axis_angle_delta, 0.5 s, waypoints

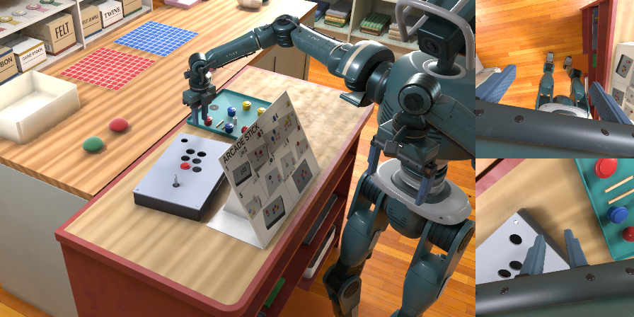R 274 -686 105, 0 0 -100, -100 -9 0, 29. L 389 149 426, 0 0 -100, 0 -100 0, 110. Base. Camera 1182 581 1114, -52 -61 -60, -77 64 2

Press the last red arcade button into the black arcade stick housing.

right position: -9.0 -7.7 -2.4; rotation: 0.09 -0.14 -0.99 1.8
left position: 0.0 0.0 0.0
base: 0.0 0.0 0.0
